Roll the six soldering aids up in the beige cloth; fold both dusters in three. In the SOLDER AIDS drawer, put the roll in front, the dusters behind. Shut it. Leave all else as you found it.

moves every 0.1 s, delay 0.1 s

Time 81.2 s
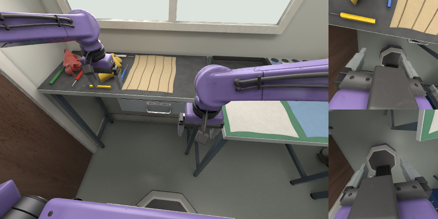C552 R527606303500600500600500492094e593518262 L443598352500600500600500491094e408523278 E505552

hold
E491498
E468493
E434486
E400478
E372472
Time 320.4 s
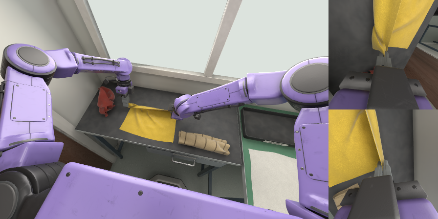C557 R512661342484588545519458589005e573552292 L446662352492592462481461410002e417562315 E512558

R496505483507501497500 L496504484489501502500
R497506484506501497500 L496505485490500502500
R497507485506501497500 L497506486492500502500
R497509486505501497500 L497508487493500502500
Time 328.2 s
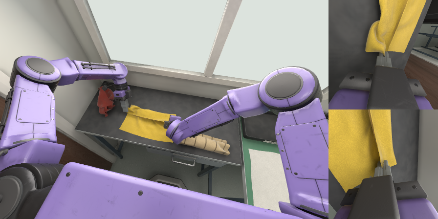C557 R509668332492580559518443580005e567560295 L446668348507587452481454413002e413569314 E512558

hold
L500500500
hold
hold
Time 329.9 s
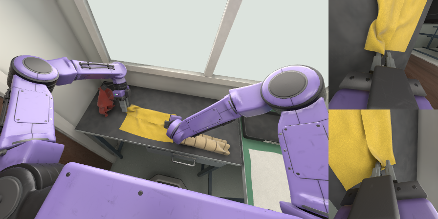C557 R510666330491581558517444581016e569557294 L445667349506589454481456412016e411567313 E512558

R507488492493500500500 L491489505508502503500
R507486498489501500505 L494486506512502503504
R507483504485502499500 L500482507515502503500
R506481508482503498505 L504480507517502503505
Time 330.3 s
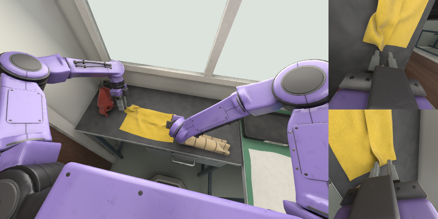C557 R512663328491585551518451585024e571551292 L442663351502593463480464409024e408562311 E512558

R505480511481503497500 L508478507518501502500
R504480514480503497505 L509479507518501502506
R502484517480502498500 L511483507516501501500
R501489519480502498505 L513488507513501500505
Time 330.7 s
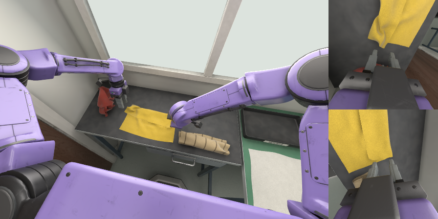C557 R514657332496594534520468593034e571545290 L444657353498598481480481404035e404554307 E512558

R500495521481501499500 L515494507511501499500
R500498522482501499505 L516497507509500498505
R499500523482501499500 L516499506509500498500
R499500521483500499500 L516499505508500498500
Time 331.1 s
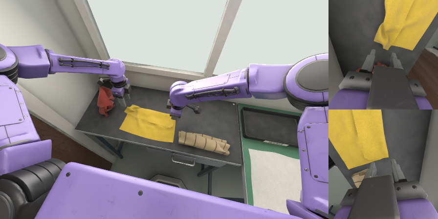C557 R514655338498599514521487597044e572553293 L448655355499600494479494402045e404552306 E512558

R498500515488500499500 Le500500500
L507500502
hold
L501500500501500500500
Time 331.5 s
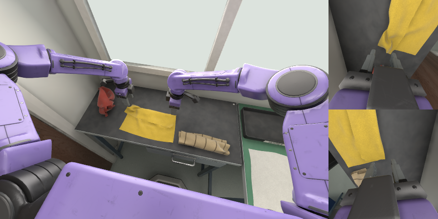C557 R514655343499600500521500598044e569559294 L452655356500600499479500402045e405552306 E512558

R500499500500500500500
hold
hold
hold
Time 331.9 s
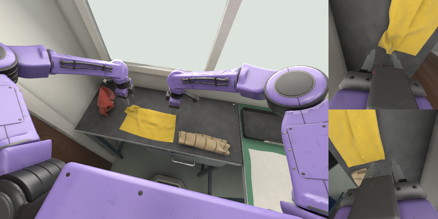C557 R514654343499600500520500598044e569559295 L452655356500600500479500402045e404552306 E512558

R500510499498500500496 L503509501498500500496
R499519498496501501492 L506518502496500501491
R499528497495501501500e495526505 L509527503495500501500
R498530498494501501500 L510529503494500502500
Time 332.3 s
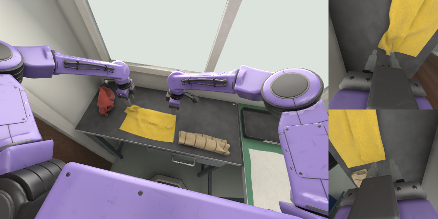C557 R513659343499600497521503598036e569563296 L453659357500600497479497402036e408554309 E512558

R499527498 L508526502
R499521498 L505520501
R500517498 L502516500
R500514499500500500500 L501514500
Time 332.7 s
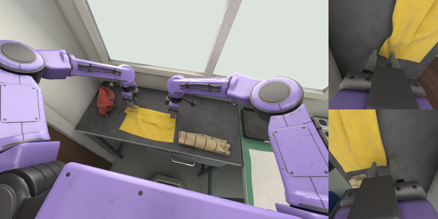C557 R513667342499600493521507597036e567569296 L455667357498600493479493402036e413558313 E512558

R500514500 L500514500
R500513500 L500513500
R500510500 L500509500
R500505500 L500505500500500500500
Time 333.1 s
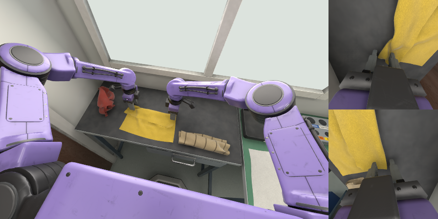C557 R513671342499600493521507597036e566572296 L455670357498600493479493402036e414560313 E512558

hold
hold
hold
R500501500502500500500 L500501500502500499500
R499502500503500500496 L501502499503500499496
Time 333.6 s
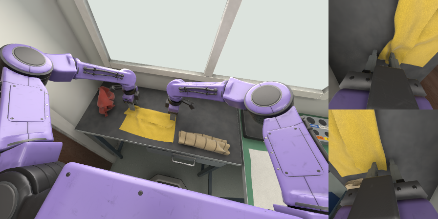C557 R513671342499600493521507597036e566572296 L455671358498600493479493402036e414561314 E512558

R499502499503500499500 L500502498503500499500
R499502498502500499496 L500501498502500499496
L500501498
R499502498500500500496 L500501498500500500496
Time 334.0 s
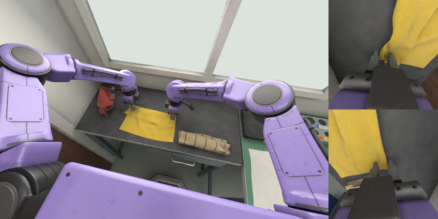C557 R513671342499600497521504598028e565571296 L455671357500600496479496402028e413560313 E512558

R499502497 L499501497
R500502497500500500495 L499501497500500500496
R499502496 L499501497
R499502497500500500497 L499502497500500500496
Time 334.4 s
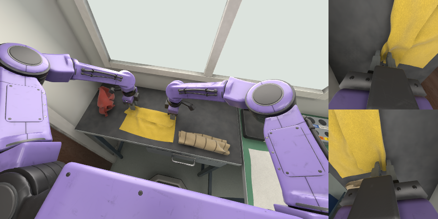C557 R513671341499600496521504598019e565570296 L455671356499600496479496402020e412560313 E512558

R499502496 L499501497
R499502497500500500495 L499502497500500500496
R499502496 L499502497
R499503496500500500494 L499502497500500500494
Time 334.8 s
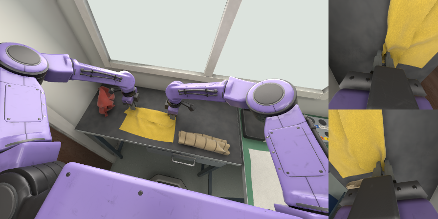C557 R512671341499600497521503598012e566570296 L455671356499600497479497402012e412559313 E512558

R499503494500500500494 L499502495499500500494
R499503493499500500495 L498502493
R499503493499500500495
hold
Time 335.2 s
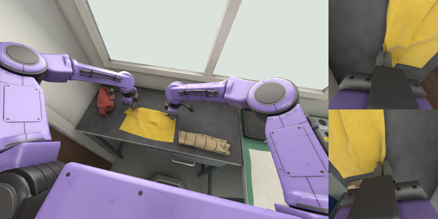C557 R512671339499600497521503598008e566569296 L455671354499600497479497402003e412559312 E512558

hold
hold
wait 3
R500498496498499500500 L499497497
R500493495497499501500 L499492496498500501500e496498498
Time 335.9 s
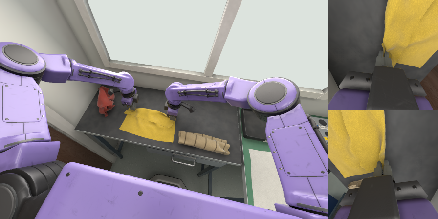C557 R512671339499600497522503598008e566569296 L455671354499600496479496402003e411559312 E512558

R500489494496499501500e508498499 L499488495497500501500
R500485494496500501500 L499485496496500501500
R500485493 L499484495
R499484493498500500500 L498484494
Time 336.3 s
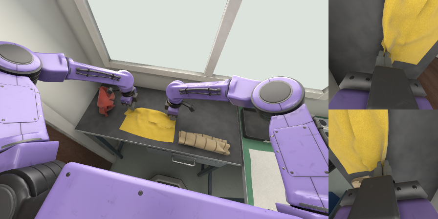C557 R512667337498600493521508598007e568567296 L454667352498600493479493403003e410557311 E512558

R499484491 L498484491
R498484489500500500500 L497484489
R497483487502500499500 L497484487501500500500
R497484486 L497484487502500500500
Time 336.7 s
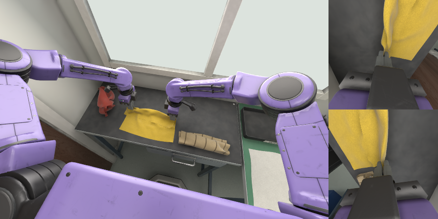C557 R512662334498600493521508597007e570562295 L454661349498600493479493403003e407553308 E512558

R497485486502500499500 L497485486503500500500
R497487486502500500500 L497487486503500499500
R497490485503500500500 L497489485503500499500
R497491485503500499500 L497491485503500499500
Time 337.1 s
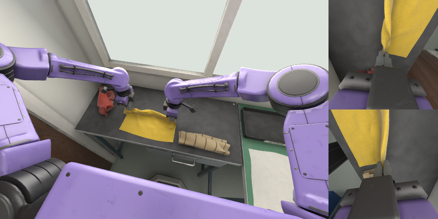C557 R511657329499600495521505598007e570556294 L453657345499600496479496402003e403550304 E512558

R497493484504500499500e501485496 L497492484503500500500
R497493485 L497494485503500500500
R497495489 L498496489e490498492
Le493501495
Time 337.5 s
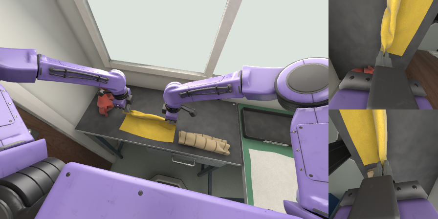C557 R510655325500600499521501598007e570552293 L452655340500600500479500402003e400547301 E512558

L499499498
hold
hold
R501500500501500500500
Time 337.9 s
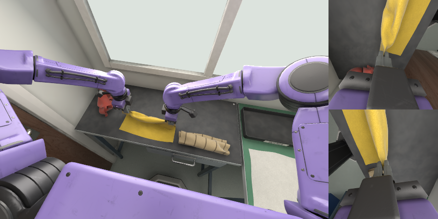C557 R509655324500600499521501598007e570552292 L452655340499600500479500402003e399548300 E512558

hold
hold
R500500500
hold
R499502495502500499500 L499502496502500501500
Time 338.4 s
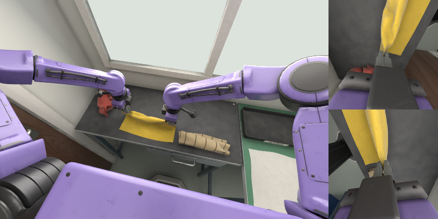C557 R510655324500600500521500598007e570552292 L451655340499600500479500402003e399548300 E512558

R498504490505499499500 L498504491505500503500
R498506486507499498500 L497506487508499505500
R498506483508499498500 L496507485509499506500
R498507483509500498500 L496508484509499506500
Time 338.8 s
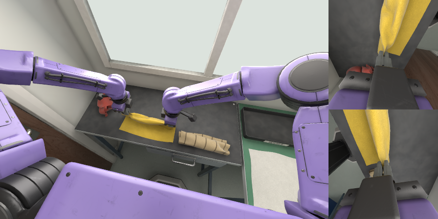C557 R509656321501600506520494598008e568548292 L451656337495600506479505402003e400545300 E512558

R498508483509500498500 L496508485509500506500
R497509485508500498500 L496509486509500505500
R497511486507500499500e482492497 L496511486508499504500
R497512486505500499500e483497499 L497513487507499503500
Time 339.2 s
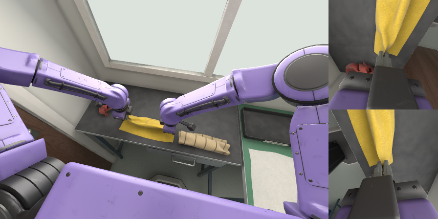C557 R508660315503599516520484597008e562544290 L449660332489598517479514403003e403543301 E512558

R498514487505500499500e482499499 L497514488506499503500
R498514488505500499500e480498498 L498514488506499503500
R498515488506500499500e483503500 L498514488506499503500
R497514488506500499500e490509503 L498513488506499503500
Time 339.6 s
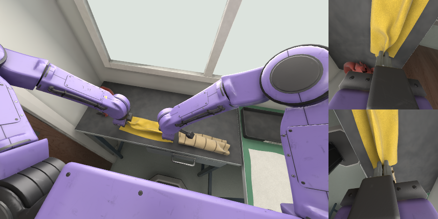C557 R507664312504598520520479596008e556544290 L449664328486596522480519404003e405545304 E512558

R497514488505500499500e495513505 L498513489506500502500
R498511491504500499500e499513505 L499510492505500502500
hold
hold
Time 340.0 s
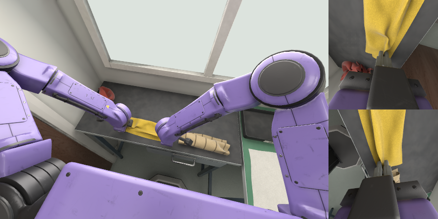C557 R507668309505597525520474595008e555548291 L448667325483595527480524405003e407548306 E512558

R500500499 L500500499
hold
hold
hold
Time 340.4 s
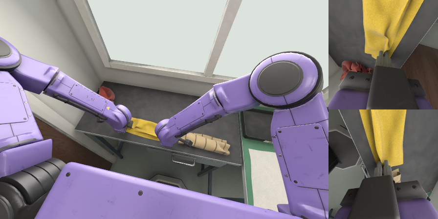C557 R507668308505597525520474594008e555548291 L448667325483595528480524405003e407548306 E512558

R499499498500500500510e502502501 L499500498500500500513
R499499496e505503502 L499499496
Re505503502 L499499495
hold
hold
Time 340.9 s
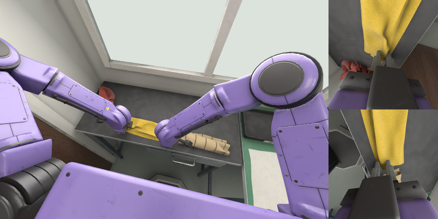C557 R507668308505597525520474594018e556549292 L448667324483595528480524405016e407548306 E512558

R500498499 L500498500
R500490499498500500500 L500491500497500499500
R500481499495500501500 L499481500494501498500
R500473500493500502500 L499474500491501498500
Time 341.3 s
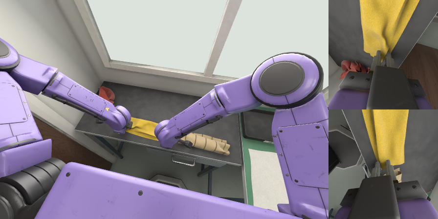C557 R506666307505597525520475595018e557547291 L448666324484595526480523405016e406546304 E512558

R500472500492500502500 L500472500491501498500
R500479500 L501479500493500498500
R500488500 L501488500
hold
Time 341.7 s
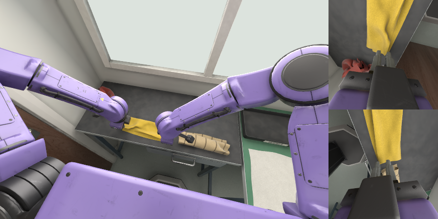C557 R506658307504598517520482596018e562544290 L448658324486597518479515403016e403540300 E512558

hold
hold
hold
R506497502500500503503e515501500 L499497502499493500500
